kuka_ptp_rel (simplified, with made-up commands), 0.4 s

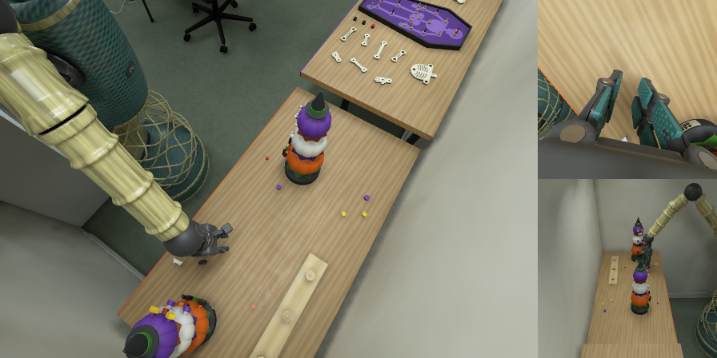R joints 146 17 -30 110 28 -33 109, 631 -540 111, 15 13 -98, 26 -96 -9, 26. Torso joints 502. Base. Camera 810 -649 947, -7 38 -92, 99 15 -1

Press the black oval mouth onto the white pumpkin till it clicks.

PTP_REL {A1 -3.14, A2 0.46, A3 -3.92, A4 0.93, A5 -7.23, A6 2.25, A7 -4.31}
